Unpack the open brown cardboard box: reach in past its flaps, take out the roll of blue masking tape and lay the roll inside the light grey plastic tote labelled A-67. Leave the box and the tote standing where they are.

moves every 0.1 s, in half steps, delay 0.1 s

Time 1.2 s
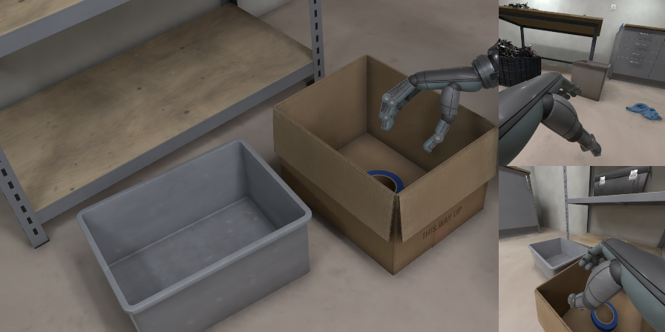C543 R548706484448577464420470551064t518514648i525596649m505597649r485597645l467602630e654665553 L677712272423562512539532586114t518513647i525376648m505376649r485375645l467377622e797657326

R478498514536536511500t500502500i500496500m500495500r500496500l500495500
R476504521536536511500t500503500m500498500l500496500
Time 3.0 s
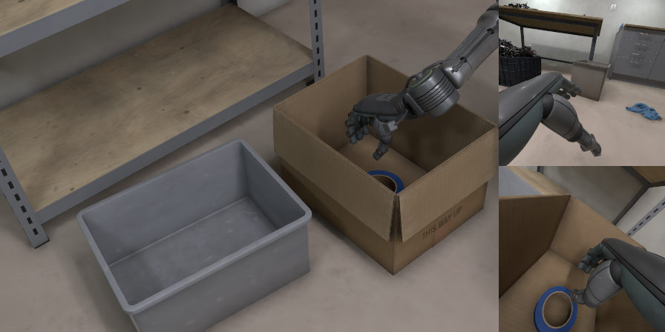C543 R533745520489599505439489578048t518523648i525589649m505589649r485590645l467592630e621673548 L677712272423562512539532586114t518513647i525376648m505376649r485375645l467377622e797657326

R494564509486502471500
R496550505
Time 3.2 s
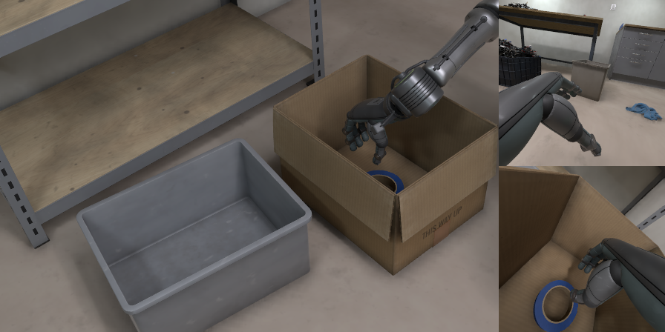C543 R533751522500600500439500579048t518523648i525589649m505589649r485590645l467592630e616672549 L677712272423562512539532586114t518513647i525376648m505376649r485375645l467377622e797657326

R498532501496500491500
R500514500
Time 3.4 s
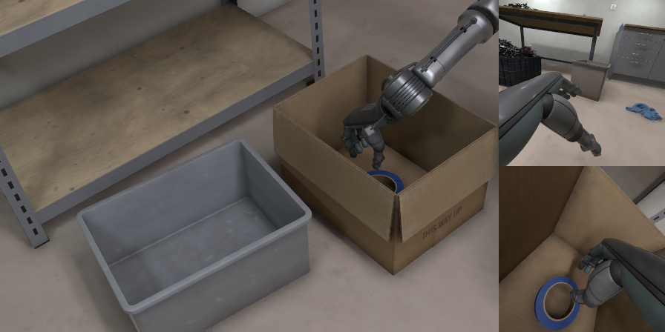C543 R533756522507600497439507579048t518523648i525589649m505589649r485590645l467592630e614673548 L677712272423562512539532586114t518513647i525376648m505376649r485375645l467377622e797657326

hold
hold
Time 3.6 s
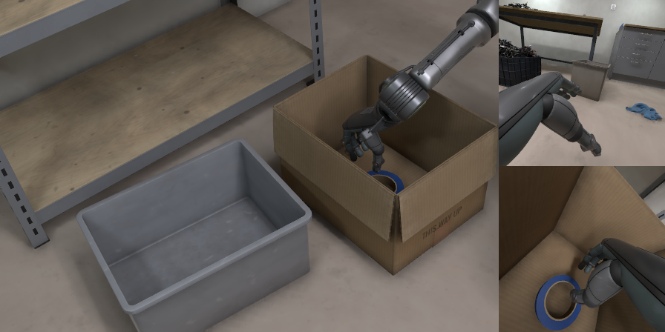C543 R533757522508600496439508579048t518523648i525589649m505589649r485590645l467592630e613673547 L677712272423562512539532586114t518513647i525376648m505376649r485375645l467377622e797657326

hold
R501514502t500503500i500498500m500498500r500498500l500498500
R502530503t500506500i500495500m500495500r500495500l500495500
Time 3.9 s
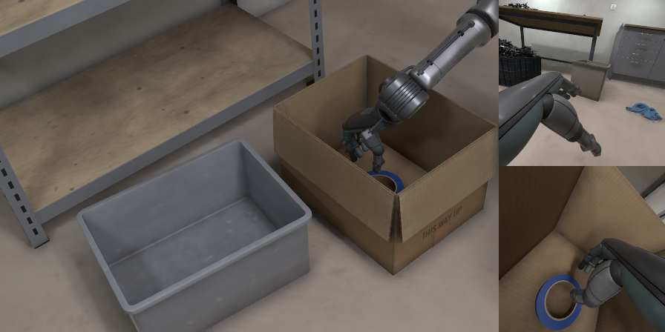C543 R533757522508600496439508579048t518523648i525589649m505589649r485590645l467592630e614673547 L677712272423562512539532586114t518513647i525376648m505376649r485375645l467377622e797657326

R502546503i500495500r500495500l500495500
R504554502500500503500t500505500i500495500m500495500r500495500l500495500
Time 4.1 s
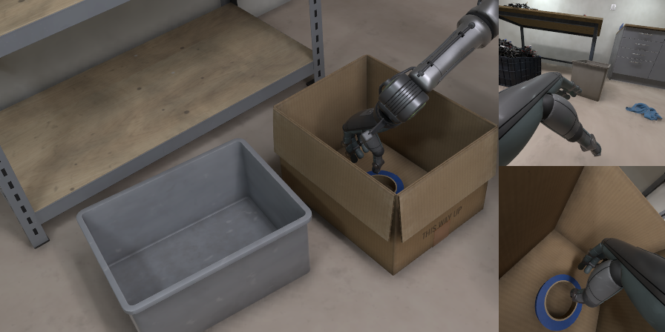C543 R533759522508600496439508579043t518526648i525586649m505587649r485587645l467590630e614674546 L677712272423562512539532586114t518513647i525376648m505376649r485375645l467377622e797657326

R504552502t500505500i500495500m500495500r500495500l500495500
R503546500t500505500i500495500m500495500r500495500l500495500
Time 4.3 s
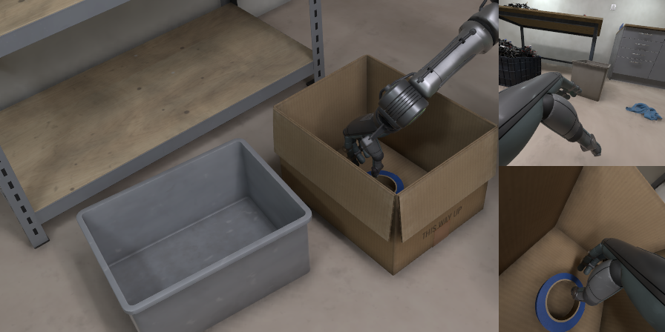C543 R533763522508600496439508579037t518529648i525583649m505584649r485584645l467586630e615677544 L677712272423562512539532586114t518513647i525376648m505376649r485375645l467377622e797657326

R500536500t500505500i500495500m500495500r500495500l500495500
R500526500t500505500i500495500m500495500r500495500l500495500
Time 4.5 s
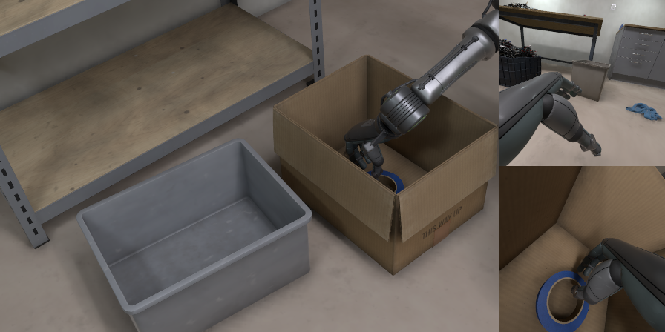C543 R534767522508600496439508579030t518532648i525580649m505580649r485581645l467583630e616679542 L677712272423562512539532586114t518513647i525376648m505376649r485375645l467377622e797657326

R500516500t500505500i500495500m500495500r500495500l500495500
R500510500t500505500i500495500m500495500r500495500l500495500
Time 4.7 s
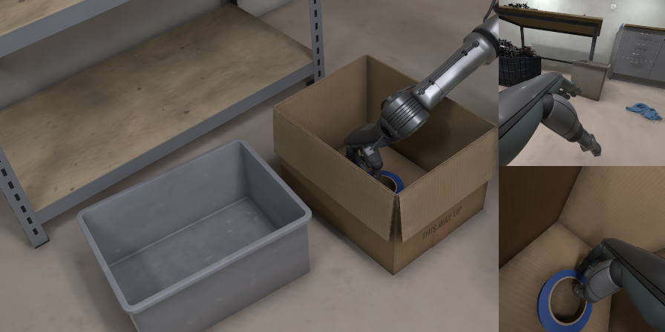C543 R533770522507600496439508579024t518535648i525577649m505577649r485578645l467580630e617681540 L677712272423562512539532586114t518513647i525376648m505376649r485375645l467377622e797657326

R500506500t500505500i500494500m500495500r500495500l500495500
R500504500t499505500i500494500m500495500r500495500l500495500
